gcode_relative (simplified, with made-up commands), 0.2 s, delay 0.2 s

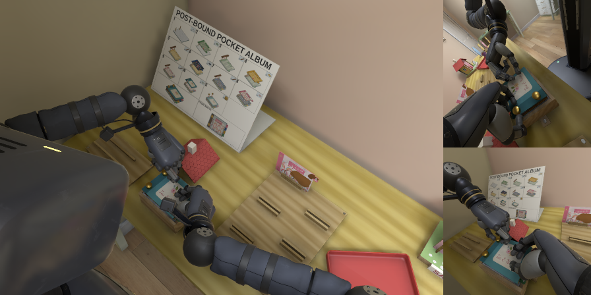R 406 103 89, 8 70 -71, 100 -9 1, 8, tips 15 35 124, 23 58 126, 6 59 125, -10 40 66, -21 39 60. L 467 179 67, -1 1 -100, 31 95 1, 13, tips 18 -27 107, 17 -66 108, 7 -44 69, -10 -41 61, -22 -40 55. Base. Camera 61 -177 896, 54 26 -80, 45 -89 2

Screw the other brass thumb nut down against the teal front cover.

T1 G91 G1 X0.0 Y0.0 Z0.0 A0.0 B0.0 C0.0 S9.0
T2 G91 G1 X-0.6 Y1.2 Z0.0 A0.2 B0.3 C19.8 S11.7
T2 M100 (index) 0.3 1.3 -0.1
T2 M100 (ring) 0.3 0.0 1.5
T2 M100 (little) 0.6 -0.5 1.3
